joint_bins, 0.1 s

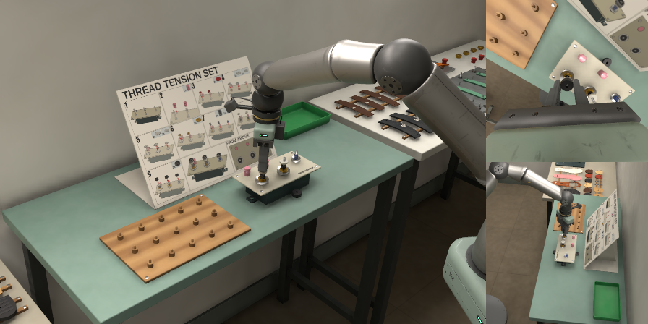R joints 10 45 -43 85 33 63 135, 503 -354 960, 0 0 -100, -25 -97 0, 24. Torso joints 516. Base. Camera 745 866 1685, -13 -85 -50, -99 13 4

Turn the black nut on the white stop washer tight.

128 128 128 128 128 128 128 41 128 128 128 128
